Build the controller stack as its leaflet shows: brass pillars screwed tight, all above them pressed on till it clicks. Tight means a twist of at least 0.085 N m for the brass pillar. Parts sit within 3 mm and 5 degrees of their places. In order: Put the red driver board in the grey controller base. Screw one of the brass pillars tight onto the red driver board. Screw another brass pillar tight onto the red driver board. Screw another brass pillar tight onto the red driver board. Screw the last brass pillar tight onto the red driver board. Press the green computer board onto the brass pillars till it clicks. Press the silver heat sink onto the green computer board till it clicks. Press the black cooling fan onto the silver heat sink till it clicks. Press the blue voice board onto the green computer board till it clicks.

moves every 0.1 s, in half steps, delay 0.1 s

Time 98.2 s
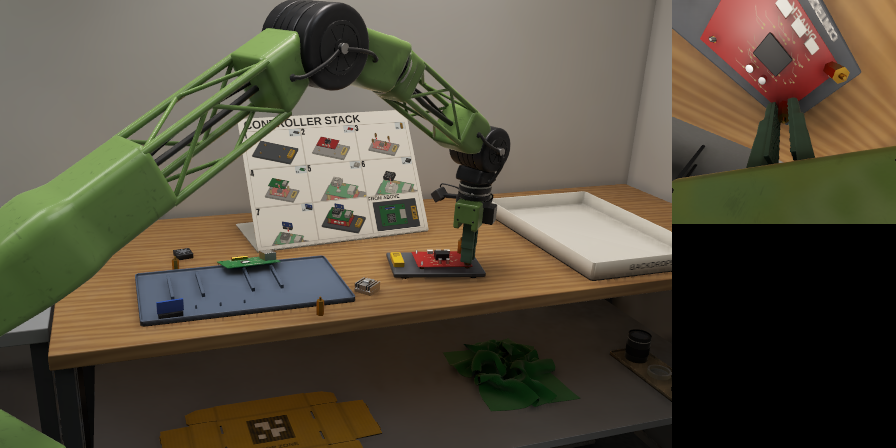C519 R570636590498600500548501588012e493520523

R502500498496580499500
R502500498498580500500
R502500498498580500500
R502500498498580500500
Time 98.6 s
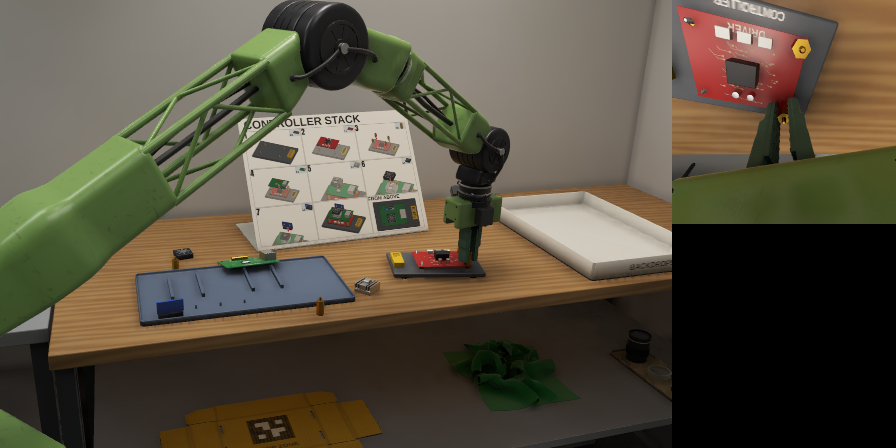C519 R570636590498600500590501543012e493520523

R500498498498578500500
R500498498498578500500
R500498498498580500500
R500498498498580500500
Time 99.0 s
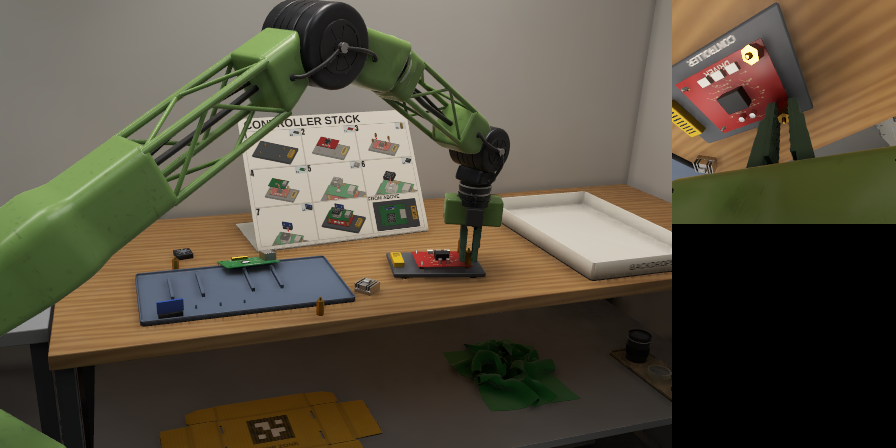C519 R570636590499600500599501484012e493519523

R500498498498578502500
R500498498498552502500
R500498498498520500500
hold
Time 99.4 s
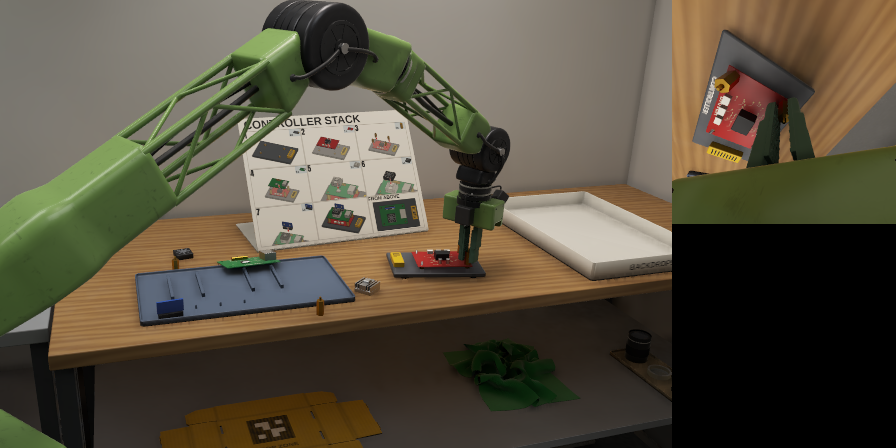C519 R570636590499600500577501436012e493520523

hold
R500498500500492500514
R500498500500482500508
R500498498500456500500
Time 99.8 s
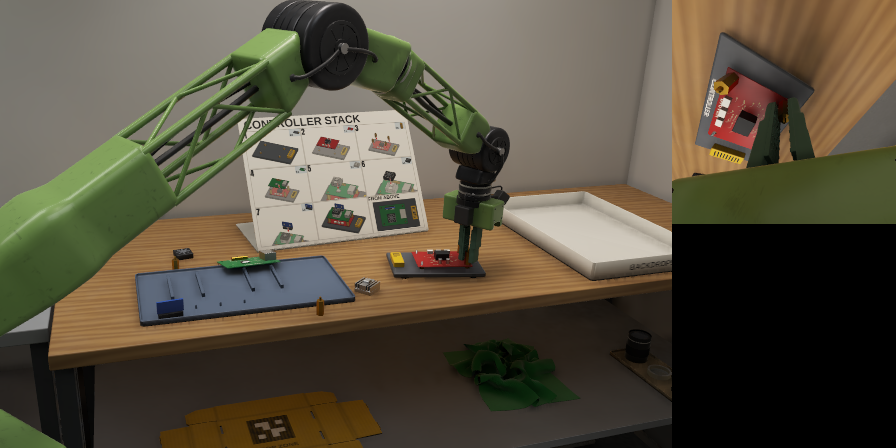C519 R570636590499600499577501436013e493520523

R500500500502432500500
R500502500502422502500
R500502500500420502500
R500500500500420500500
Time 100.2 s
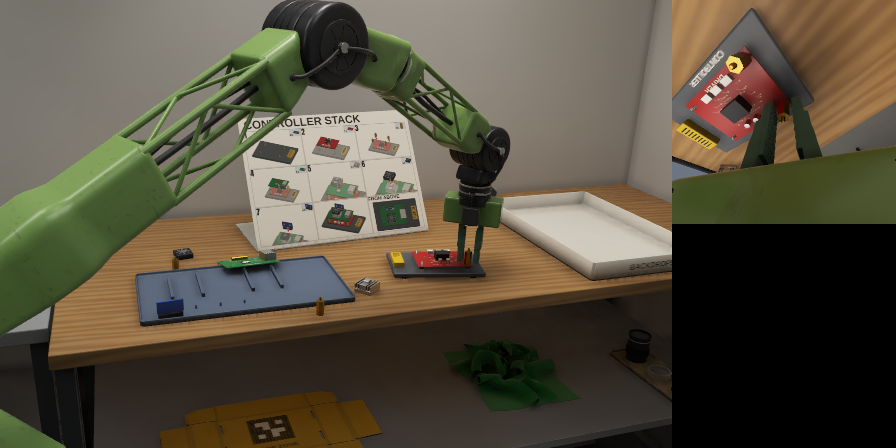C519 R570636589498600500597501476021e493520523

R500498500502420500500
R500500500502420500500
R500502500502420500500
R500500500502420500500
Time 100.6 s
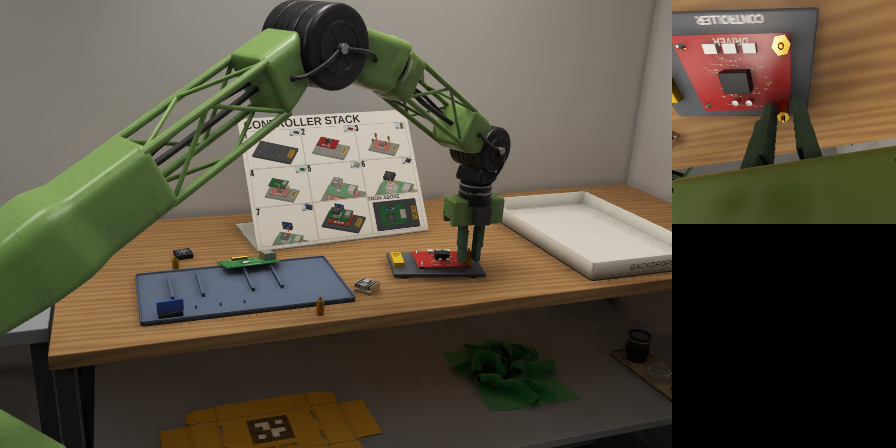C519 R570636589499600499593502537021e493520523

R500498500502420500500
R500500500500422500500
R500500500500422500500
R500500500502420500500
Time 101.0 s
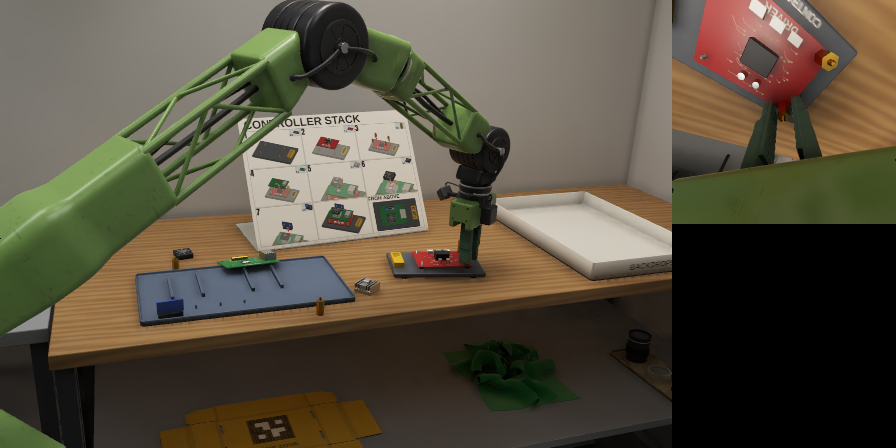C519 R570636589499600499554501584021e493519523

R500500500502420500500
R500500500500420500500
R500502500500420502500
R500500500500420502500
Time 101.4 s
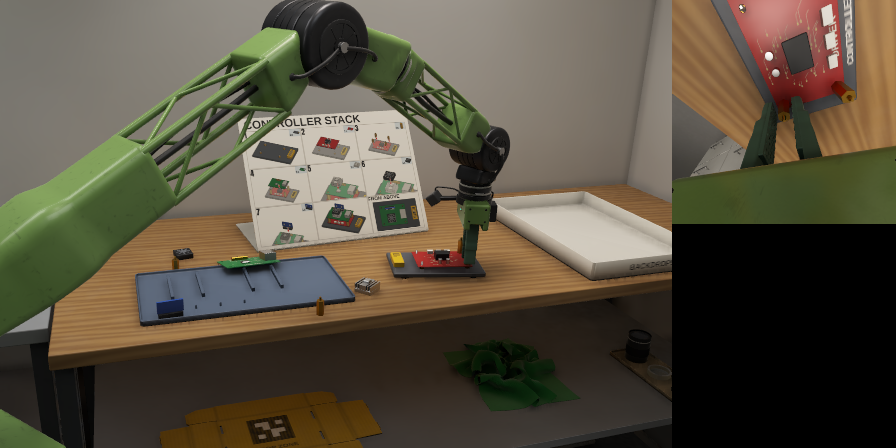C519 R570636590499600500496500600021e493519523

R500500500502420500500
R500500500502420500500
R500500500502420500500
R500500500500420500500
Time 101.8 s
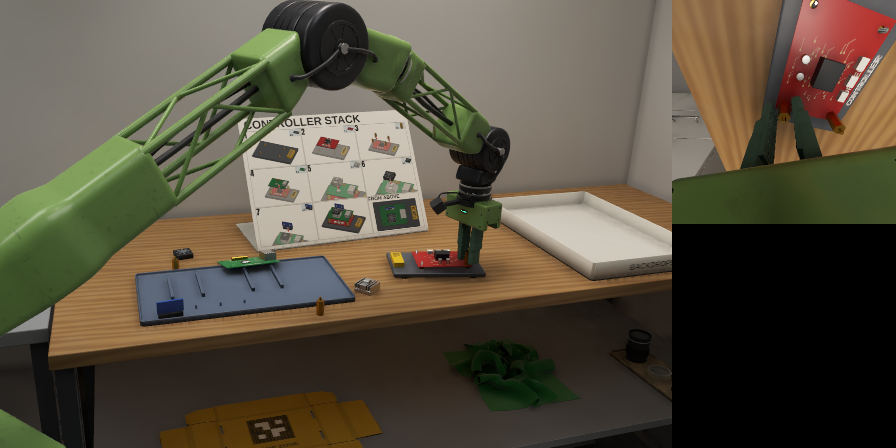C519 R570636589498600499439499579021e493520523

R500498500500422500500
R500500500502422500500
R500500500502420500500
R500500500500420500500
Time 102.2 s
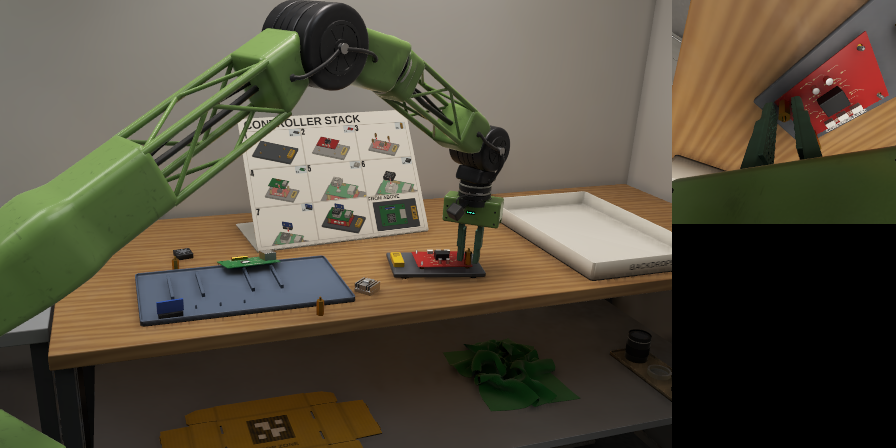C519 R570636590499600499404499529021e493520523

R500500500500420500500
R500500500502420500500
R500500500502420500500
R500500500500420500500
